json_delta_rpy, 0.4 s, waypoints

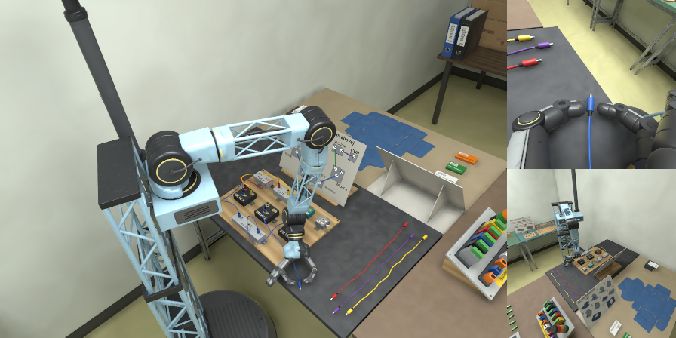R 404 -175 10, -26 -73 -64, -97 22 14, 16, tips 0 -21 158, 30 124 157, 0 19 160, -30 125 157. Camera 100 -960 1393, 17 74 -66, 94 -32 -11

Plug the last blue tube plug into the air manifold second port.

{"arm": {"position": {"x": 0.0, "y": -0.2, "z": -0.2}, "rotation": {"roll": 0.0, "pitch": 0.1, "yaw": 0.0}, "grip": 0.04, "thumb": {"thumb_x": 0.0, "thumb_y": 5.8, "thumb_z": 0.1}, "index": {"index_x": 0.0, "index_y": -0.1, "index_z": 0.1}, "middle": {"middle_x": 0.0, "middle_y": -5.6, "middle_z": 0.5}, "ring": {"ring_x": 0.0, "ring_y": -0.4, "ring_z": 0.4}}}
